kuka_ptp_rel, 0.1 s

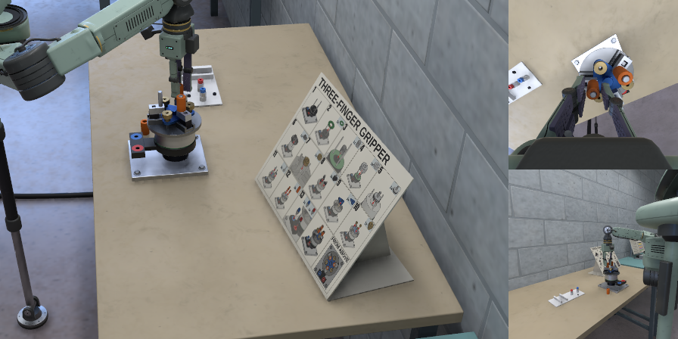R joints 64 109 -70 110 -65 101 -114, 644 -32 184, 0 0 -100, -25 -97 0, 27. Torso joints 618. Base. Camera 923 -1683 1139, -5 81 -58, 100 8 3

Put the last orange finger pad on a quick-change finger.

PTP_REL {A1 -0.15, A2 0.50, A3 0.64, A4 -0.81, A5 0.58, A6 0.69, A7 -0.23}
